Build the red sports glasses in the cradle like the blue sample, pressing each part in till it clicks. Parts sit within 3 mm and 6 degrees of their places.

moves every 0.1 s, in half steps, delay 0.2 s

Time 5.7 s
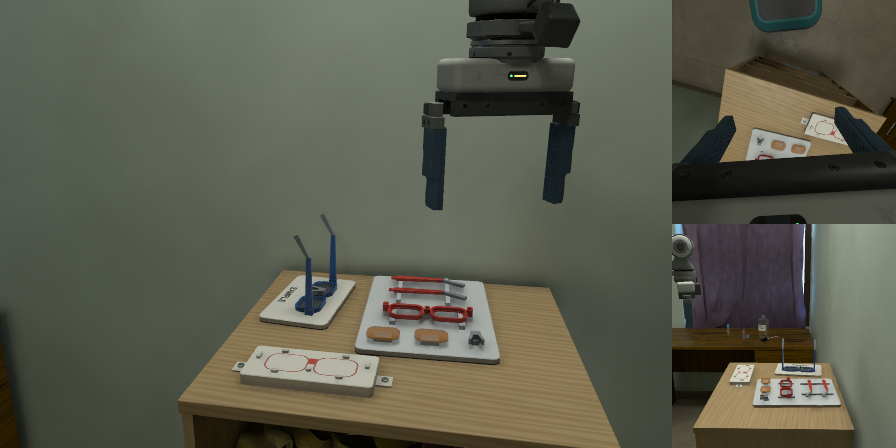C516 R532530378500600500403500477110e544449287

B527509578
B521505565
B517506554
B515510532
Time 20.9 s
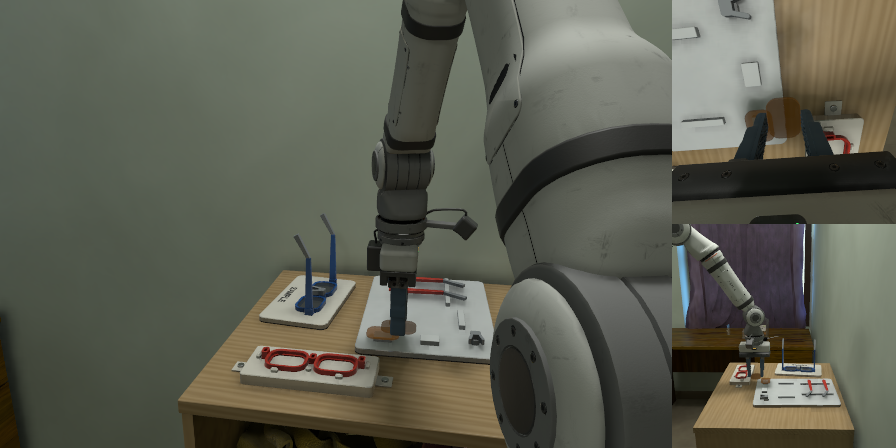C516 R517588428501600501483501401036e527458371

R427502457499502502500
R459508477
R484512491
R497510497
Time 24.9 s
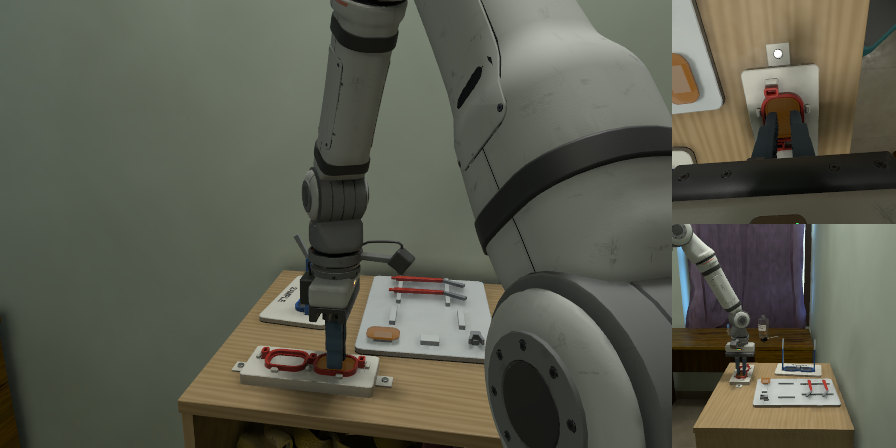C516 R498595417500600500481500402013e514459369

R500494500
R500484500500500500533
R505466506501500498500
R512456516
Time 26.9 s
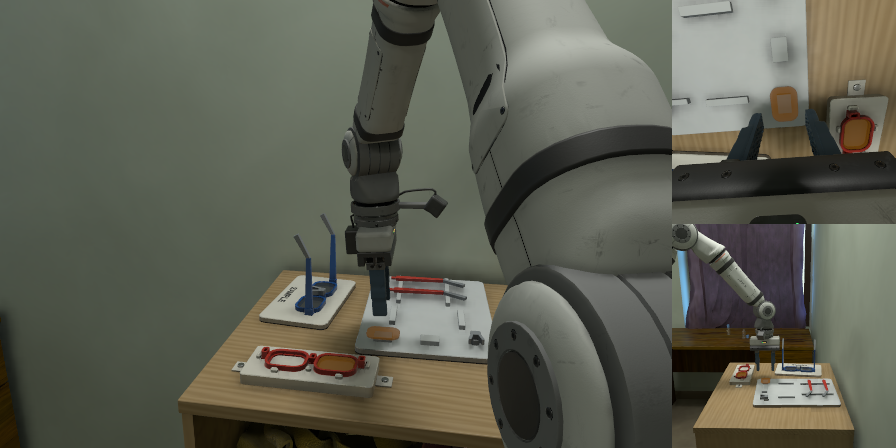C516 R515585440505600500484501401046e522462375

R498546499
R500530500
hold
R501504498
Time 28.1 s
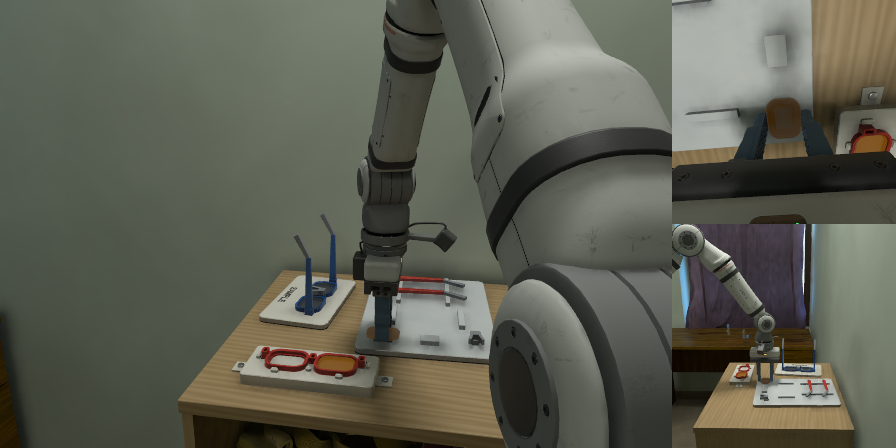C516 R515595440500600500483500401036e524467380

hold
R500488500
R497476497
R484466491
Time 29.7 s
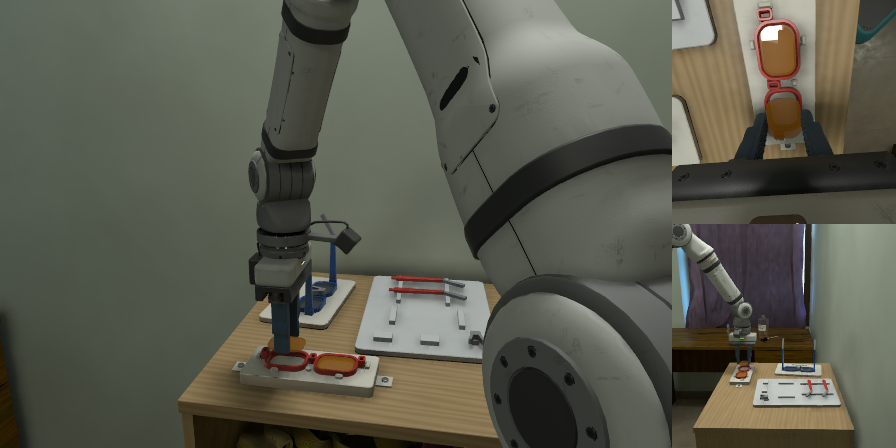C516 R481589420500600500481500402036e506459367

hold
R502504501
R502508501
R500516500
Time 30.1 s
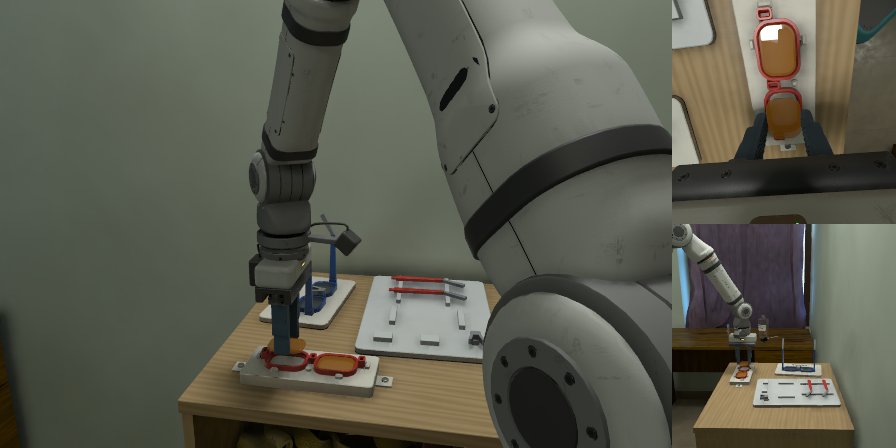C516 R481590420500600500481500402036e506460367

R501520498
R501518498
R500512500
hold
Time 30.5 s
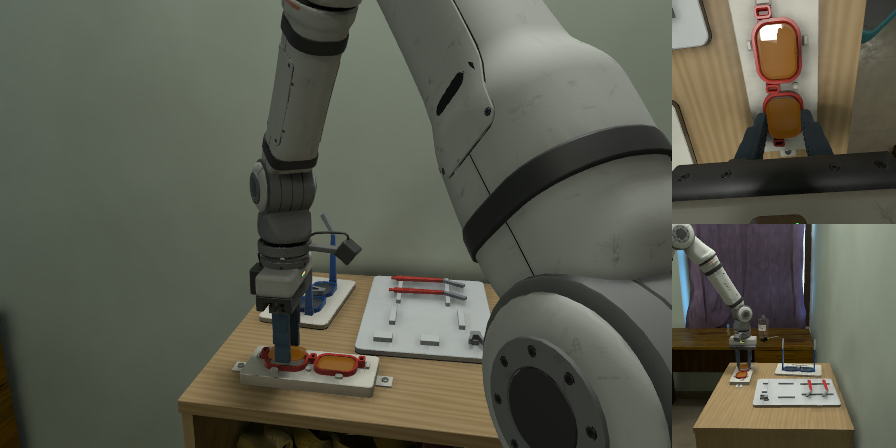C516 R481593420500600500481500402036e505461369

R500502500500500500510
R500500500500500500506
hold
hold
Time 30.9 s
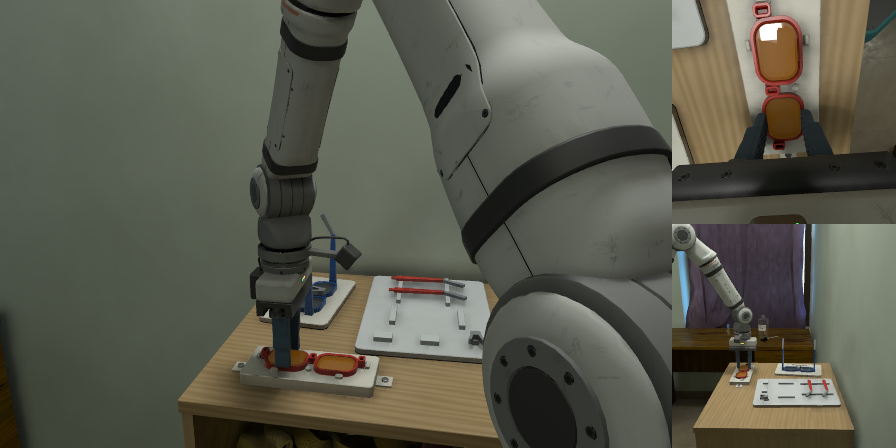C516 R481594420500600500481500402036e505462370

hold
hold
hold
hold
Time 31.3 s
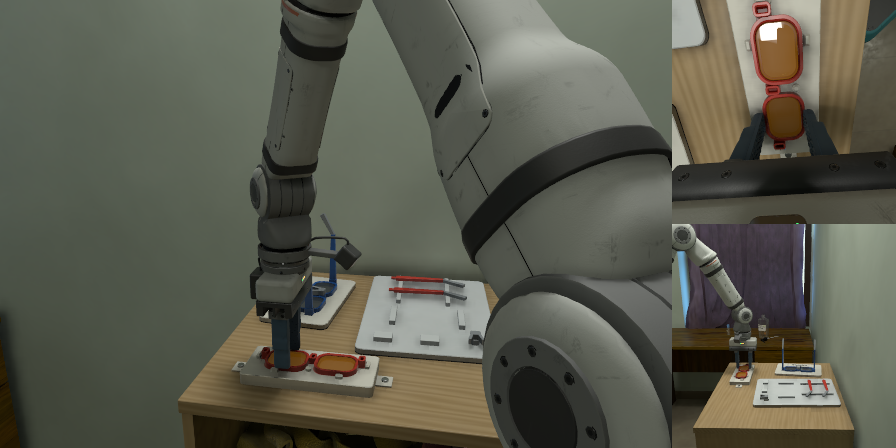C516 R481594420500600500481500402042e505462370

R500494500500500500495
R498492499500500500471
hold
hold
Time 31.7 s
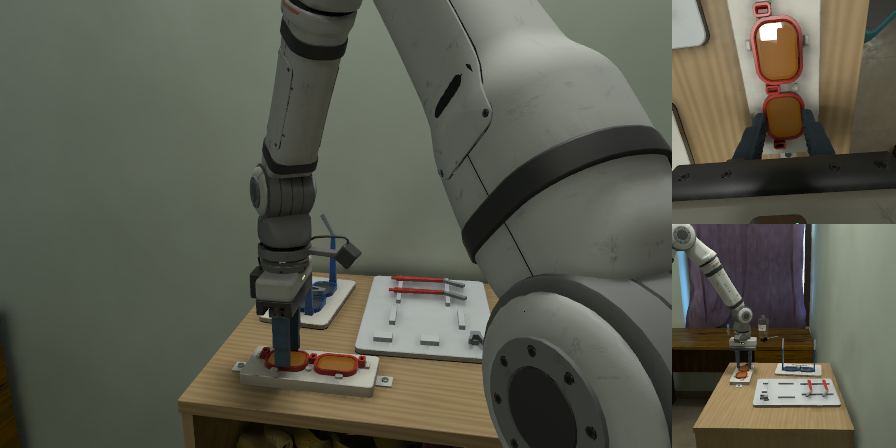C516 R481594420500600500481500402034e505462370

R500498500
hold
R501504498
R501512498
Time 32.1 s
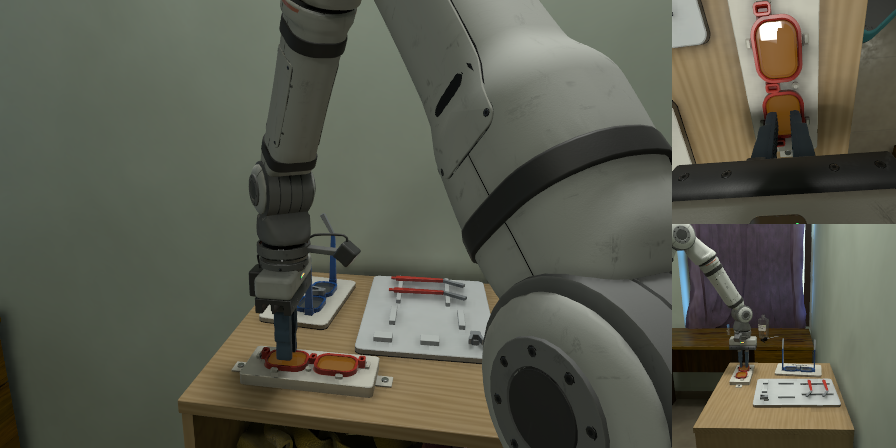C516 R481593420500600500481500402013e505462369

R500520500
R500524500
R500528500
R500532500
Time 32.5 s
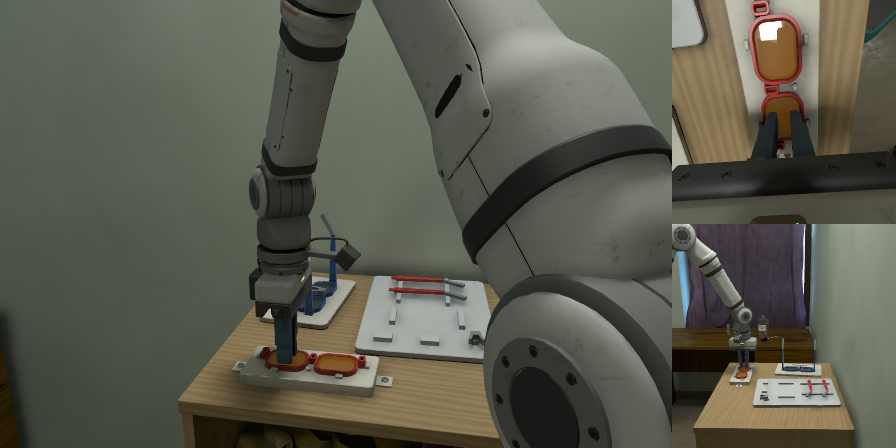C516 R481594420500600500481500402013e505462370

R500532500
R500530500
R500516500
R500504500
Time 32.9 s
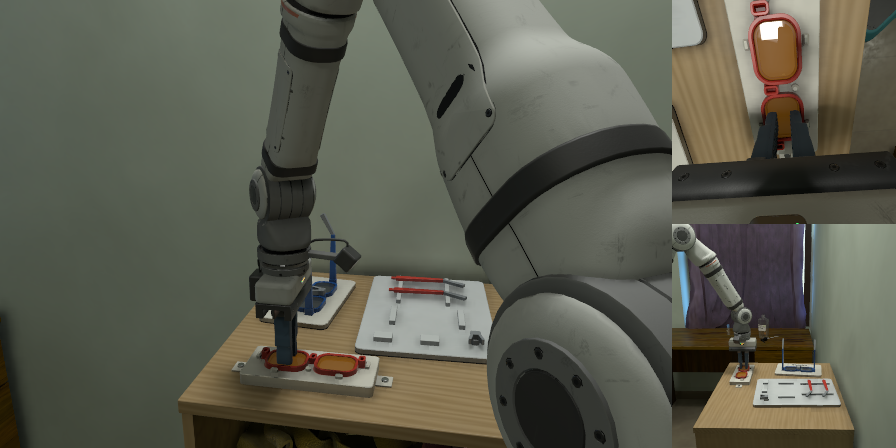C516 R481595420499600500481500402013e505463371

R500500500
hold
hold
R500492500
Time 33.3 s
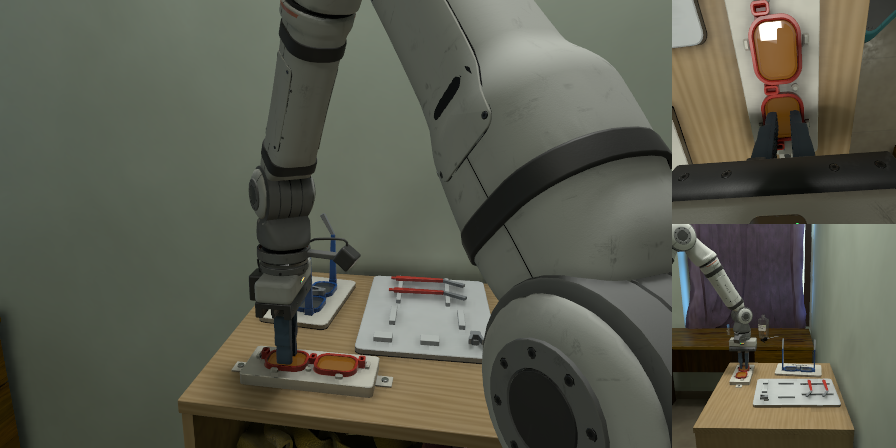C516 R481595420500600500481500402013e505463370

R502482501500500500517
R510466503500506500500
R523458507500516500500
R554464514500534500500
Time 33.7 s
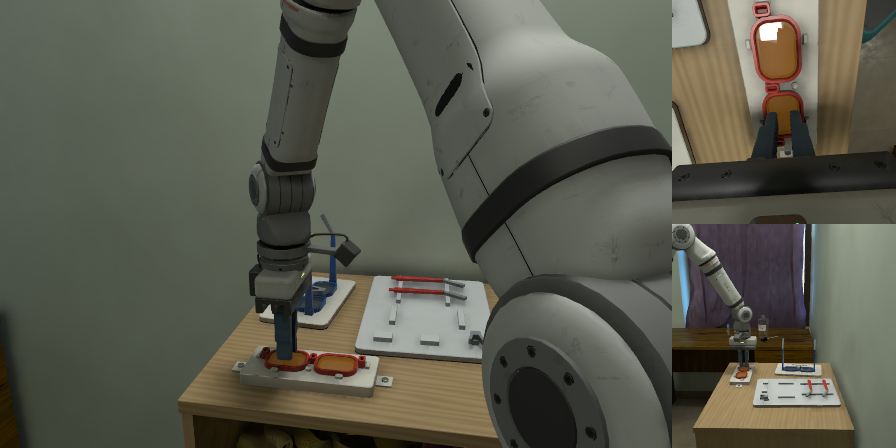C516 R481592420500600500481500402013e505462369

R585480522500554500500
R608488529500568500500
R618492532500576500500
R620492532501578498500
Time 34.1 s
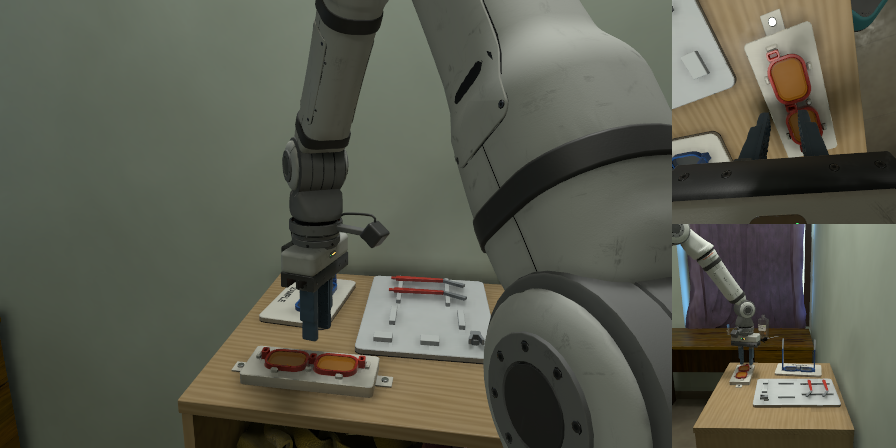C516 R494586423499600500454500411030e512457367

R622492533501578498500
R622492533501578498500
R622492531500580500500
R620492530500578500500
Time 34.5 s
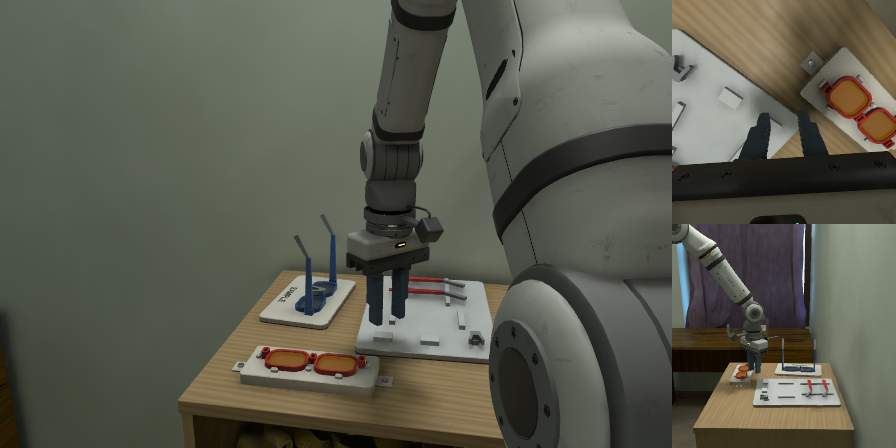C516 R519584430500600500414500450030e525457369

R614492530501574498500
R591496523499558498500
R564500517500542500500
R534506510500522500500
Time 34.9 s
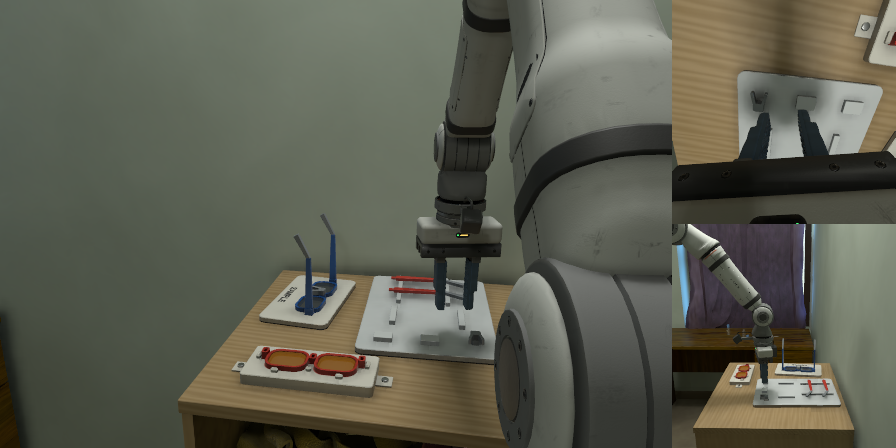C516 R543583437500600500400500502030e538458372

R514510502501508498500
R502508501
R498504499
R500500500500500500500
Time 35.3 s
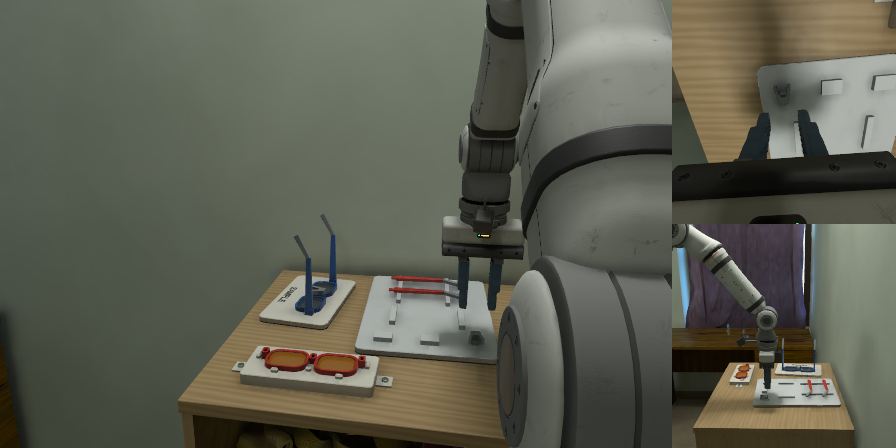C516 R549584438500600500401500516030e542460374

hold
R500502500
R500508500500498500500
R502518501
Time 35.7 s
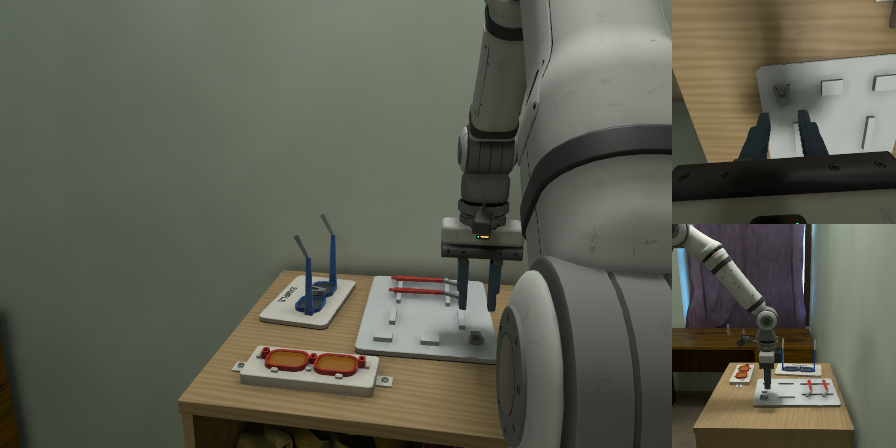C516 R549584439500600500401500517030e542461374

R502536501
R500550500
R498544499
R500526500
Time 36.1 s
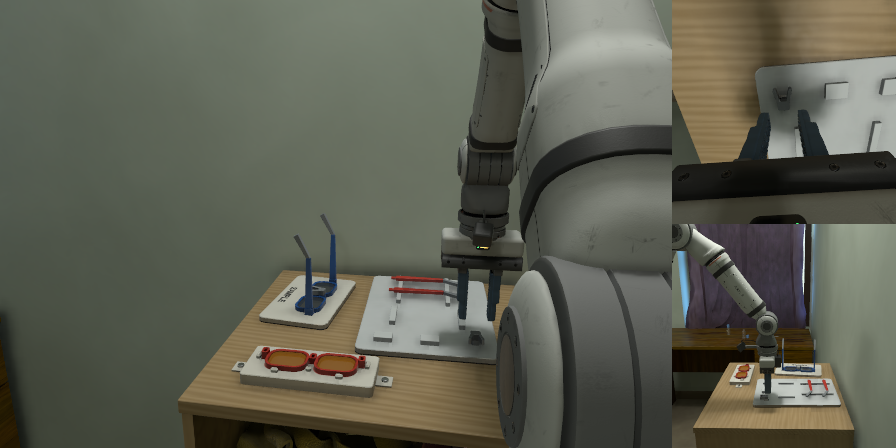C516 R550590439500600500401500516030e543463376

R500510500
hold
R500500500
R500500500500498500470
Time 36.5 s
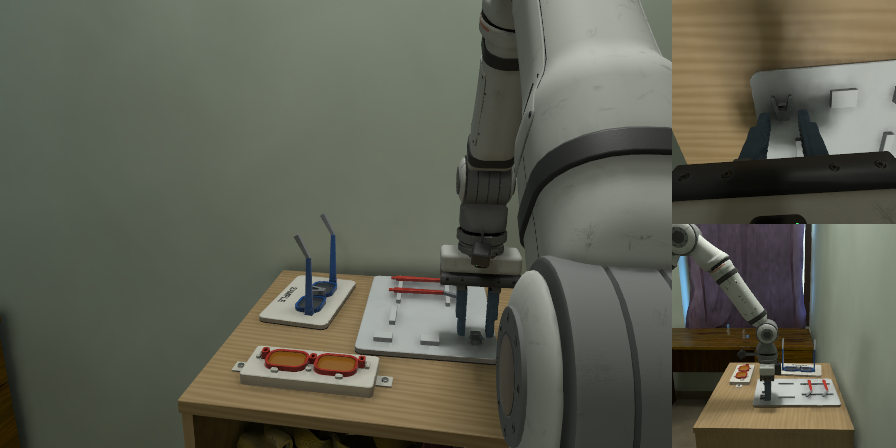C516 R550595439500600500401500516030e543466379

hold
hold
hold
hold
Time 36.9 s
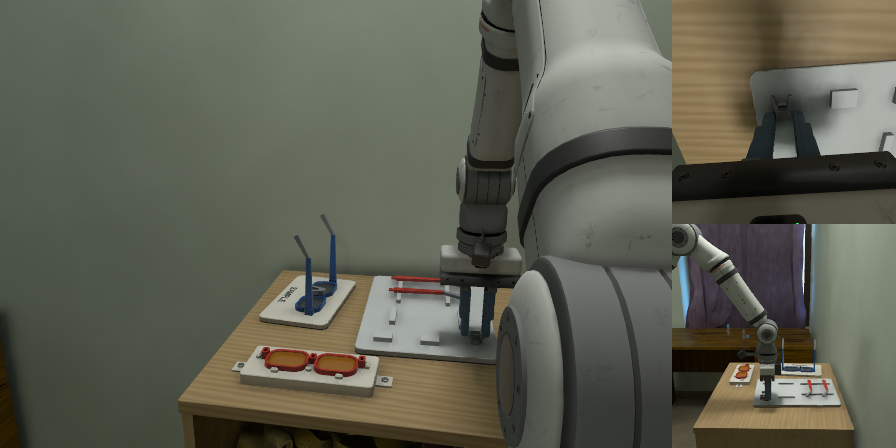C516 R549595439500600500401500515015e543466380

hold
hold
hold
R500490500
